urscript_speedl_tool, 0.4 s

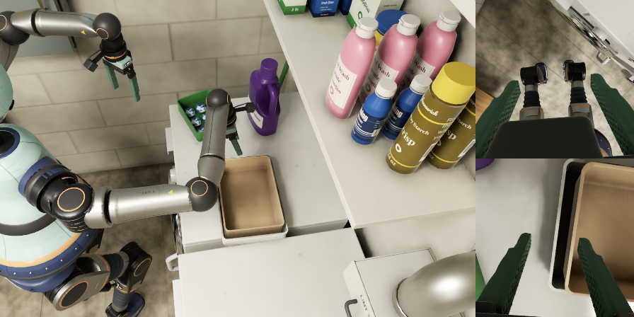R 39 975 755, 28 96 6, 18 1 -98, 53. L -312 818 830, 0 100 0, 82 0 -57, 80. Camera 1093, 3 81 58, 100 -4 0

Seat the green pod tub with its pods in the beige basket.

speedl(in_tool([-0.068, -0.185, -0.032, 0.16, 0.30, -0.42]), a=5) # right
rq_move(0) # right
speedl(in_tool([0.000, 0.000, 0.000, 0.00, 0.00, 0.00]), a=5) # left
rq_move(0) # left
